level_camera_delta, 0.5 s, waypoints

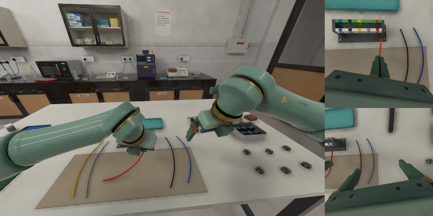R 149 261 298, -10 92 38, 97 0 25, 110. L -71 329 298, 7 90 43, 98 0 -17, 2. Base. Camera 390, 0 46 89, 100 0 0

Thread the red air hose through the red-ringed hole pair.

R500500500502499501500 L495504509505493499498 B500500500
